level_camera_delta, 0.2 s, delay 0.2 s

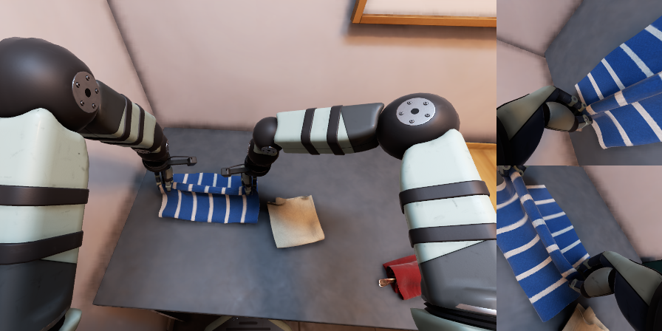R -3 584 352, -4 91 -41, -18 39 90, 0, tips 13 36 104, 18 50 105, 3 47 105, -10 44 102. L -237 584 370, -3 92 -40, 31 -37 -88, 1, tips 14 -31 106, 21 -44 106, 4 -44 105, -11 -39 103. Base. Head 0 53. Camera 652, 0 79 61, 100 0 0

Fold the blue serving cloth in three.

R503528550470499502499t501513495i499493498m501495498r500500500 L502527542470500503499t500481492i496511496m499504498r500501499 B500500500
